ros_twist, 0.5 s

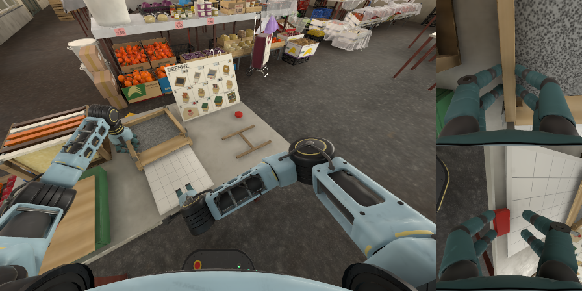R 328 115 792, 45 29 -84, 71 45 54, 41, tips 19 -30 131, 19 28 131, -19 28 131, -19 -30 131. L 574 424 807, 13 9 -99, 55 -84 -1, 12, tips 19 13 130, 19 -15 131, -19 -14 130, -19 15 130. Base. Head 0 50. Camera 132 3 1350, 64 0 -77, 0 -100 0

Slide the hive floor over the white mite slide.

right_twist: {linear: {x: 0.000, y: 0.000, z: 0.000}, angular: {x: 0.00, y: 0.00, z: 0.00}}
right_gripper: {position: 0.026}
right_thumb: {thumb_x: 0.000, thumb_y: 0.010, thumb_z: -0.002}
right_index: {index_x: 0.000, index_y: -0.019, index_z: -0.001}
right_middle: {middle_x: 0.000, middle_y: -0.019, middle_z: -0.002}
right_ring: {ring_x: 0.000, ring_y: 0.017, ring_z: -0.002}
left_twist: {linear: {x: 0.000, y: 0.000, z: 0.000}, angular: {x: 0.00, y: 0.00, z: 0.00}}
left_gripper: {position: 0.000}
left_thumb: {thumb_x: 0.000, thumb_y: 0.000, thumb_z: 0.000}
left_index: {index_x: 0.000, index_y: 0.000, index_z: 0.000}
left_middle: {middle_x: 0.000, middle_y: 0.000, middle_z: 0.000}
left_ring: {ring_x: 0.000, ring_y: -0.001, ring_z: -0.002}
cmd_vel: {linear: {x: 0.000, y: 0.000}, angular: {z: 0.000}}
head: {pan: 0.00, tilt: 0.00}
